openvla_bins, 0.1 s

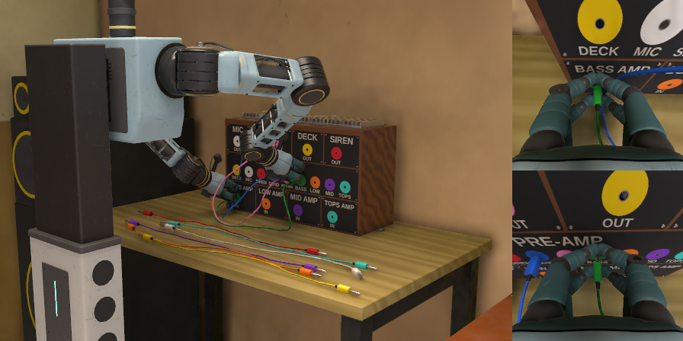R 118 12 1939, 58 36 73, 74 12 -66, 0, tips 19 -4 130, 19 5 130, -19 12 130, -19 -12 130. L -80 74 2126, 58 36 73, 75 12 -65, 0, tips 19 2 131, 19 -6 132, -19 -12 130, -19 11 130. Base. Camera 511, 0 -98 -18

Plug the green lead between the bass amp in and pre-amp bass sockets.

127 128 127 128 128 128 0 128 114 133 128 146 137 128 144 136 128 113 136 128 128 127 134 129 122 0 128 128 128 128 128 128 128 128 128 128 128 128 128 128 128
